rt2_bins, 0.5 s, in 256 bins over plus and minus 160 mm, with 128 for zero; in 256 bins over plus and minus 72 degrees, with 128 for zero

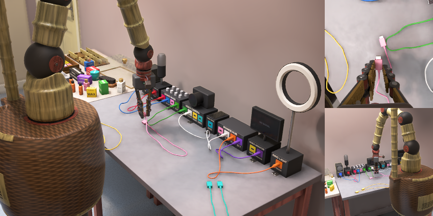R 501 105 893, 1 1 -100, 93 -37 0, 17. Base. Camera -467 -1245 1697, 56 71 -43, 78 -62 0

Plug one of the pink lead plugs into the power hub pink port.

0 137 62 128 128 128 81 254 128 128 128
